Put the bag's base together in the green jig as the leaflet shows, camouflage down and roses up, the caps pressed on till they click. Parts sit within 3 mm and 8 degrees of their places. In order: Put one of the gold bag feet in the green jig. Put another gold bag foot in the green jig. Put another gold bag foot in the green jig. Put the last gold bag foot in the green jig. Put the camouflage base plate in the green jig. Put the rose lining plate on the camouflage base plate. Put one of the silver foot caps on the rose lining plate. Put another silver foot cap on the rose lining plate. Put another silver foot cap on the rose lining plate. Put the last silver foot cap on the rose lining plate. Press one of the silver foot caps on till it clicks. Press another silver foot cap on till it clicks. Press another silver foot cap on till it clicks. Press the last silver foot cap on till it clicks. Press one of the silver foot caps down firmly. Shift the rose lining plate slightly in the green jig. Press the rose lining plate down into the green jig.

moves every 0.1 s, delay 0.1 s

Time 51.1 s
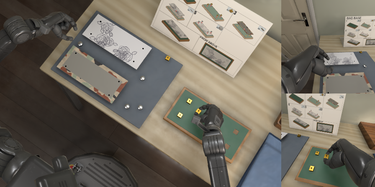C575 R570855327461586532566502575006t515532624i515561626m507545564r490542558l478541553e576814215 L446824396555582482468500405016t515475624i515432626m507456574r490460566l479461560e354815336

R550501473498496499500e503487483
R550503473497496499500t501506499i501493498
R550504474497496499500
R549506474498496499500t501508498i501491497r500500499
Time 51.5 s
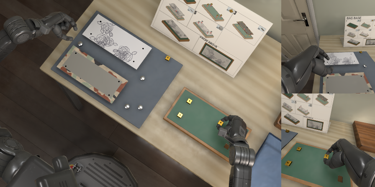C575 R591856316460588527562504579006t515532624i515561626m507545564r490542558l478541553e577809208 L446824396555582482468500405016t515475624i515432626m507456574r490460566l479461560e354816336

R546508474498496499500t501509498i502490497m500500499r500501499l500501499
R539508478498497499500t501511497i502489497r500501498
R529506484499497500500t501513496i502488496
R514503492t502514495i502486495m500500499
